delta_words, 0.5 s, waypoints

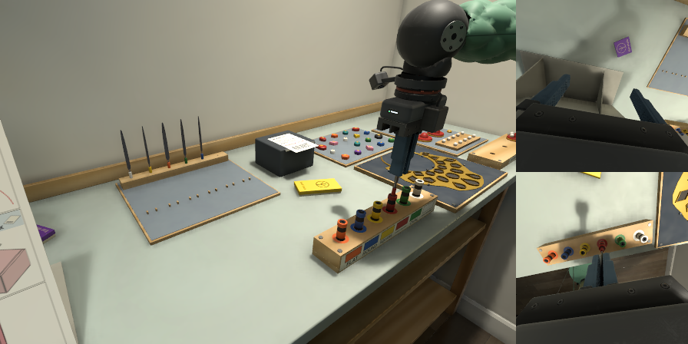R 245 223 465, 0 100 1, 81 0 58, 6. L -426 111 335, 0 100 0, 81 0 58, 110. Base. Camera 349, 0 45 90, 100 1 0

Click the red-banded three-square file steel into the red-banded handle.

R down 7 away 1 tipaway 0 close 6 L down 1 away 1 B500500500
